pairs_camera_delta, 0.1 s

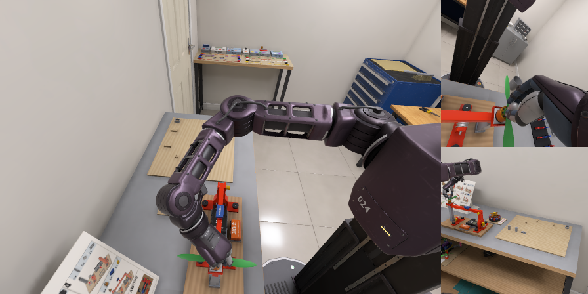R -5 268 506, 0 74 67, 84 37 -41, 10, tips 12 26 104, 20 47 105, 5 51 104, -8 35 50, -18 34 45. Base. Camera 1614, 4 -75 -66

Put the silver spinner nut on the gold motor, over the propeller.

position x=+0 y=+1 z=+1 grip=-10 thumb thumb_x=+0 thumb_y=+5 thumb_z=-1 index index_x=+0 index_y=-2 index_z=+0 middle middle_x=+0 middle_y=-4 middle_z=-2 ring ring_x=+0 ring_y=+0 ring_z=+0 little little_x=+0 little_y=+1 little_z=-1 | base forward=+0 left=+0 turn_left=+0.0
